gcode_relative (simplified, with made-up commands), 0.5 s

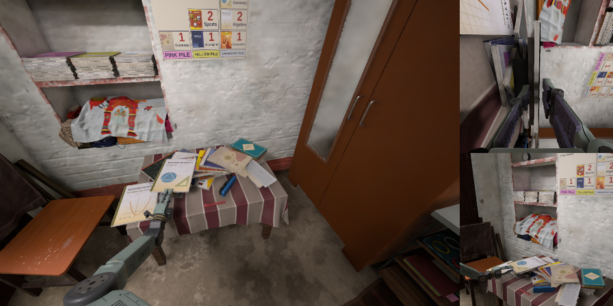R 869 330 89, 100 1 0, 0 0 100, 22. Base. Head 0 36. Camera 244 0 816, 81 0 -59, 0 -100 0

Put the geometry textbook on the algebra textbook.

G91 G1 X7.2 Y0.2 Z0.5 A0.0 B0.0 C0.0 S0.4
